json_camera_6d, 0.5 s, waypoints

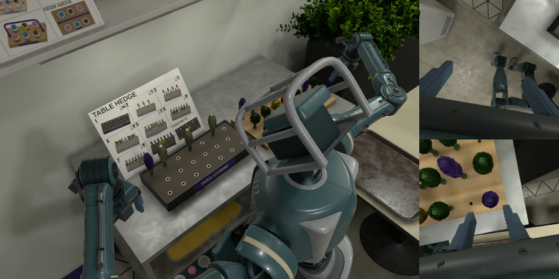R 550 -277 1459, -15 48 86, 78 -48 40, 44. L -210 211 815, 6 70 71, 53 -62 57, 110. Base. Camera 1897, -6 -70 -71
{"right": {"position": [0.550, -0.277, 1.459], "rotation": [-0.605, -0.734, 0.307, 0.782, -0.477, 0.400], "gripper": 0.044}, "left": {"position": [-0.210, 0.211, 0.815], "rotation": [-0.844, -0.348, 0.408, 0.533, -0.624, 0.571], "gripper": 0.110}, "base": [0.000, 0.000, 0.000]}

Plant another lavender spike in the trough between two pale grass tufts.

{"right": {"position": [0.540, -0.248, 1.521], "rotation": [-0.606, -0.733, 0.308, 0.783, -0.481, 0.395], "gripper": 0.044}, "left": {"position": [-0.210, 0.212, 0.816], "rotation": [-0.844, -0.348, 0.408, 0.534, -0.624, 0.571], "gripper": 0.110}, "base": [0.000, 0.000, 0.000]}
